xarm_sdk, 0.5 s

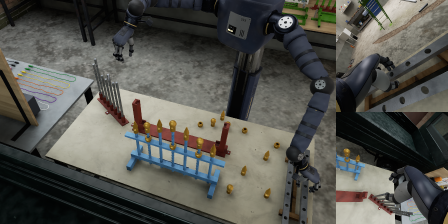R 661 -261 492, 0 0 -100, 100 0 0, 40, tips 15 20 125, 24 74 126, 6 74 125, -10 40 66, -21 39 59. L 405 650 39, 0 -1 -100, 36 -93 1, 40, tips 15 -19 125, 24 -74 126, 6 -75 125, -10 -40 66, -22 -39 59. Base. Camera 1343 652 1252, -51 -48 -71, -68 73 -1
right.set_servo_cartesian([661.3, -260.6, 492.0, -180.0, 0.0, 90.0])
right.set_gripper_position(352)
right.move_thumb(15.1, 19.7, 124.5)
right.move_index(23.6, 74.4, 125.5)
right.move_middle(6.0, 74.5, 125.4)
right.move_ring(-10.1, 39.8, 65.7)
right.move_little(-21.0, 38.9, 59.3)
left.set_servo_cartesian([405.2, 649.5, 39.1, 179.7, 0.0, 21.4])
left.set_gripper_position(352)
left.move_thumb(15.2, -19.5, 124.6)
left.move_index(23.8, -73.9, 125.6)
left.move_middle(5.8, -74.5, 125.3)
left.move_ring(-9.9, -40.4, 66.3)
left.move_little(-21.6, -38.8, 59.3)
base.move(0.0, 0.0, 0.0)

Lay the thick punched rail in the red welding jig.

right.set_servo_cartesian([660.8, -260.7, 492.2, -180.0, 0.0, 90.0])
right.set_gripper_position(356)
right.move_thumb(15.3, 19.3, 124.6)
right.move_index(23.6, 74.1, 125.6)
right.move_middle(5.9, 74.7, 125.4)
right.move_ring(-10.2, 39.9, 66.1)
right.move_little(-20.6, 38.9, 59.2)
left.set_servo_cartesian([404.7, 649.2, 39.4, 179.7, 0.0, 21.4])
left.set_gripper_position(253)
left.move_thumb(15.2, -25.0, 124.6)
left.move_index(23.8, -68.4, 125.6)
left.move_middle(5.8, -70.0, 125.3)
left.move_ring(-9.9, -40.4, 66.4)
left.move_little(-21.2, -38.8, 59.7)
